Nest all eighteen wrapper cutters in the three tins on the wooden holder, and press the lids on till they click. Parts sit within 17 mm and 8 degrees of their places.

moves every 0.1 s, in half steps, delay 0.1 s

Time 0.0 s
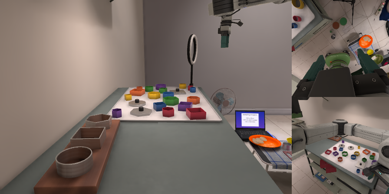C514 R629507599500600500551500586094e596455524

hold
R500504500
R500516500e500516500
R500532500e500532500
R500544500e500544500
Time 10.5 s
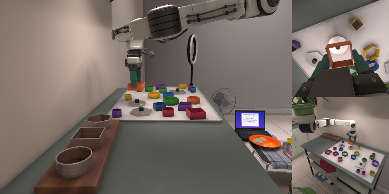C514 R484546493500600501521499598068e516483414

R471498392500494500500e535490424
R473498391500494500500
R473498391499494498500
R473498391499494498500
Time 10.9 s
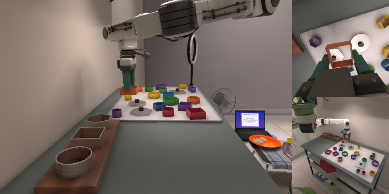C514 R478546470500600500517500599068e524482399

R470498390500494500500e537492446
R470498390500494500500e537486449
R471498392498494501500
R473500393498494501500
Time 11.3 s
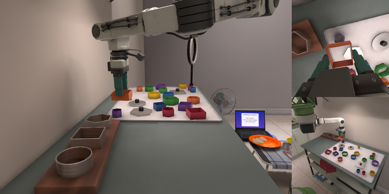C514 R472546446500600500513500599068e532481388

R471498392500494500500
R473498391500494500500e526492472
R473498391500494500500e524492476
R471498392498494501500e517492483
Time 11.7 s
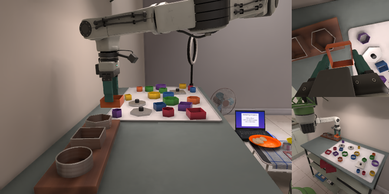C514 R466546423500600500508500600068e538480382

R471500392498494501500e511492488
R471498392500494500500e505490493
R474500398500494500500
R478506408498494501500
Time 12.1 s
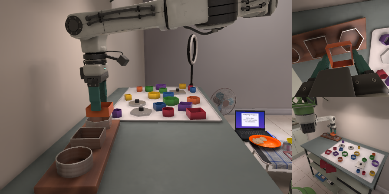C514 R460545400500600501504499600068e539478380

R482514428
R487518452498498501500
R493516477500498500500
hold
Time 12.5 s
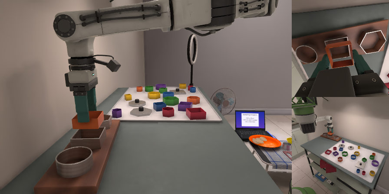C514 R456549387500600500501500600068e538480382

hold
hold
hold
R501510502
